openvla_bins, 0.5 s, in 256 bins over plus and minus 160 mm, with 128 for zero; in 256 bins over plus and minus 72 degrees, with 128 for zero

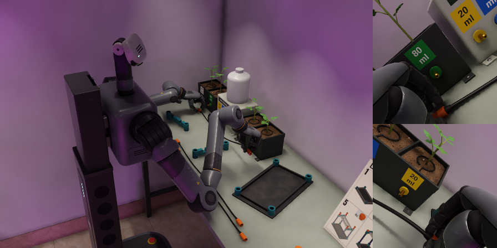R 266 105 1677, 0 87 49, 92 -20 34, 7, tips 16 33 124, 24 56 124, 6 57 125, -13 42 57. L 71 -85 2180, 32 74 59, -87 47 -12, 19, tips 17 -30 124, 25 -65 124, 6 -65 125, -13 -40 67. Base. Camera 1060, -1 -86 -51

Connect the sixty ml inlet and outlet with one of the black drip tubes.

128 128 128 128 128 128 0 128 128 128 128 128 128 128 128 128 128 128 128 129 130 130 128 128 128 23 128 123 128 128 131 128 128 132 128 128 128 128 128 128 128
